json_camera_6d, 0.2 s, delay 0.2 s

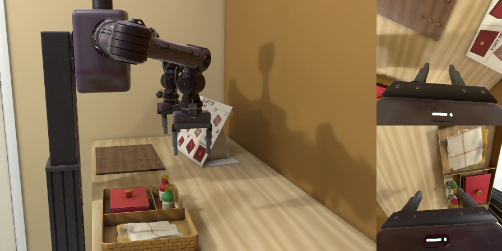R 11 77 1336, 1 98 20, -99 3 -11, 90. L -69 20 1841, 2 98 20, 86 -12 50, 50. Base. Camera 573, -1 -98 -20
{"right": {"position": [0.011, 0.077, 1.336], "rotation": [0.118, 0.195, -0.974, -0.993, 0.033, -0.113], "gripper": 0.090}, "left": {"position": [-0.069, 0.020, 1.841], "rotation": [-0.515, -0.158, 0.843, 0.857, -0.119, 0.501], "gripper": 0.050}, "base": [0.000, 0.000, 0.000]}

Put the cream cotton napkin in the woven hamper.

{"right": {"position": [0.026, 0.068, 1.351], "rotation": [0.135, 0.195, -0.971, -0.991, 0.036, -0.130], "gripper": 0.090}, "left": {"position": [-0.069, 0.020, 1.841], "rotation": [-0.515, -0.158, 0.842, 0.857, -0.118, 0.502], "gripper": 0.050}, "base": [0.000, 0.000, 0.000]}
